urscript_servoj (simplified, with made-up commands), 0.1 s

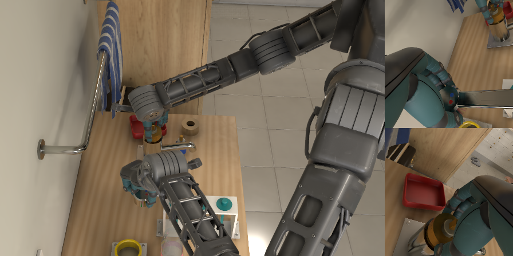R joints 45 -4 -64 50 10 -103 128, 552 -58 115, 0 0 -100, 16 -99 0, 44, tips 15 16 124, 24 75 126, 6 75 125, -10 40 62. L joints -1 57 -26 123 39 -54 16, 430 236 207, 0 0 -100, -88 47 0, 36, tips 15 -20 124, 23 -71 125, 7 -71 126, -10 -43 56. Torso joints 701. Base. Camera 60 919 1155, 26 -68 -68, -91 -40 5
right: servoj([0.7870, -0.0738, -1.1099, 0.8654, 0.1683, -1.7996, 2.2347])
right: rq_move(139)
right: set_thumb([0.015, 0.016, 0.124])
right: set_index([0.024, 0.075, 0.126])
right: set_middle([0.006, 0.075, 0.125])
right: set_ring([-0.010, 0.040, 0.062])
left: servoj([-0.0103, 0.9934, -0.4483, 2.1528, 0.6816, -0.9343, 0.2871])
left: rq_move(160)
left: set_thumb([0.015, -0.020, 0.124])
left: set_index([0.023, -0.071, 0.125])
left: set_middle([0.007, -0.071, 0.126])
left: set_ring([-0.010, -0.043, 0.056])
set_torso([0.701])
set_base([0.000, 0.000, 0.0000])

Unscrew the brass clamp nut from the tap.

right: servoj([0.7926, 0.0502, -1.2430, 1.0588, 0.2102, -1.7249, 2.0883])
right: rq_move(179)
right: set_thumb([0.017, 0.039, 0.120])
right: set_index([0.022, 0.061, 0.123])
right: set_middle([0.006, 0.063, 0.122])
right: set_ring([-0.010, 0.041, 0.060])
left: servoj([-0.0087, 0.9922, -0.4490, 2.1516, 0.6822, -0.9346, 0.2864])
left: rq_move(201)
left: set_thumb([0.019, -0.054, 0.113])
left: set_index([0.021, -0.051, 0.119])
left: set_middle([0.006, -0.055, 0.120])
left: set_ring([-0.010, -0.042, 0.056])
set_base([0.000, 0.000, 0.0001])
